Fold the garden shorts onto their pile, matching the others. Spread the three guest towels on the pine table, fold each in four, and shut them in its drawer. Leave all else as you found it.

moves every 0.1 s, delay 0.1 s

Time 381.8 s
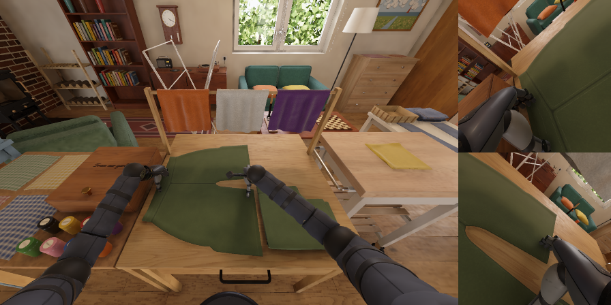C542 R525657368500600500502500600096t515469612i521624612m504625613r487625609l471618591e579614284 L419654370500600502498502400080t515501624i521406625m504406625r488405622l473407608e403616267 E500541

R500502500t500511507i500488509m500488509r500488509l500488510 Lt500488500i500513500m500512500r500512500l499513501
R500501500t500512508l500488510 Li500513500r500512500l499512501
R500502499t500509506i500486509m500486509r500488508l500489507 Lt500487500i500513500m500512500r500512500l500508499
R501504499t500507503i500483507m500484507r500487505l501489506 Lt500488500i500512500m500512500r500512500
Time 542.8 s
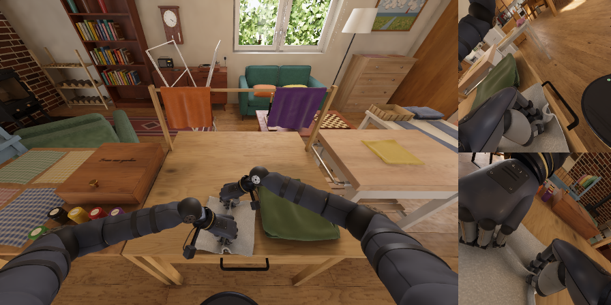C541 R502653335497600501400497505003t515532624i521550626m505549626r487547622l472549609e592600292 L500654300503600500400503505003t515472624i522454624m502453625r487452622l472451609e399603281 E500541

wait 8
Rt503533485i498481491m500491495r500503500l499502501 Lt504466486i497514493m503507496r500498500l499498501
Rt501514495i500502500m499507499r499511501l497512502 Lt502484495i499496500m501493500r500489501l497489502
Rt500491500i500521501m500519501r498530502l498523502 Lt500506500i501473503m500475501r499472502l498477501
Rt500482500i500527499m501527500r499528501l502524500 Lt500514500i500468502m500471500r499474500l500475500
Rt500478501i500527499m501525500r501523498l502518499 Lt500519501i499472500m500473500r501481499l502482499
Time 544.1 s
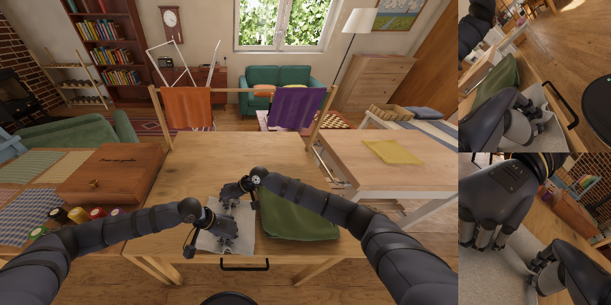C541 R502653335497600501400497505014t515531623i521559626m504560625r486565623l469565611e592600292 L500654300503600500400503505015t515471623i522442626m503439625r486435623l469435611e399603281 E500541

Rt500480500i499523497m501521498r503514497l501509499 Lt500518500i498477497m501480498r502488497l501491499
Rt500485500i500515498m501516499r502506498l501507499 Lt500514500i498484497m501487499r501493499l502493499
Rt500486499i500510498r501500500 Lt500512500i499487498m501491500r500497500
Rt500488500i500505500 Lt500511500
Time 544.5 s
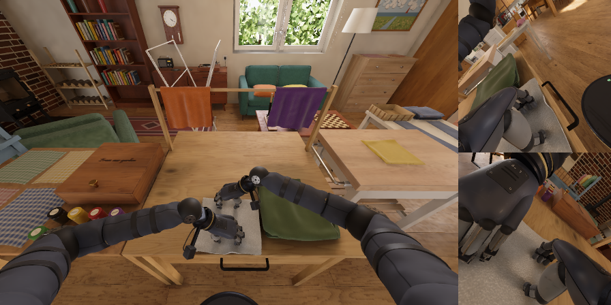C542 R502654335497600500400497505052t515516623i520584624m505582624r488583621l471579610e592600291 L500654300503600500400503505051t515483623i520418624m504417624r488420621l471421610e399603281 E500541

Rt500503501i500497502m499501501r499495501l500499500 Lt500497501i501503502m500499501r500503500l501501499
Rt501517500i500488502m499495501 Lt501486500i501511502m499504501
Rt502530495i500481500m499491500 Lt502475496i501518501m499507500
Rt503538489i500478497m500489499 Lt503464490i500522498m500511499
